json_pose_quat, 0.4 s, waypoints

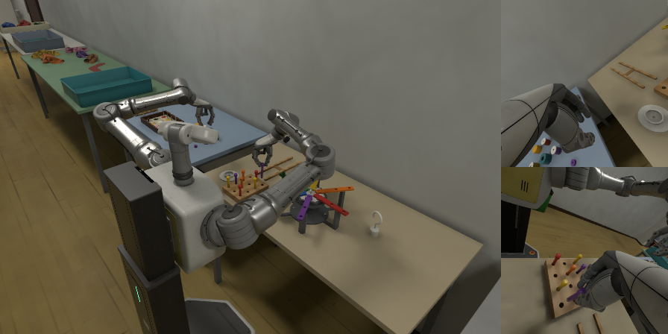R 537 155 152, 0 0 -100, -70 71 0, 11, tips 16 37 136, 25 64 136, 7 64 136, -11 43 68. L 472 522 247, 0 0 -100, -100 4 0, 28, tips 15 -28 134, 26 -73 136, 7 -73 135, -11 -43 71. Base. Camera -362 -841 952, 54 66 -52, 77 -64 -1
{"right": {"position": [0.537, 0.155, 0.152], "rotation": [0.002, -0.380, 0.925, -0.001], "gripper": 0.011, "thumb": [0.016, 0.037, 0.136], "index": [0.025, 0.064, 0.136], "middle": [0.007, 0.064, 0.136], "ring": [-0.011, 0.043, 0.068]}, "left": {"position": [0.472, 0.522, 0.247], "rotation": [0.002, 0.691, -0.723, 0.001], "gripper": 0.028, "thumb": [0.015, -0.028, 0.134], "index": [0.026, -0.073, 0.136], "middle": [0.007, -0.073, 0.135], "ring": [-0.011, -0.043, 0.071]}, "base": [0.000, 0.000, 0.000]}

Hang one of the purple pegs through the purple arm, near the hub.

{"right": {"position": [0.528, 0.106, 0.215], "rotation": [0.000, -0.318, 0.948, 0.001], "gripper": 0.000, "thumb": [0.017, 0.040, 0.135], "index": [0.025, 0.063, 0.135], "middle": [0.007, 0.062, 0.135]}, "left": {"rotation": [0.001, 0.691, -0.723, 0.000], "gripper": 0.029, "thumb": [0.015, -0.029, 0.134], "middle": [0.007, -0.072, 0.135]}}
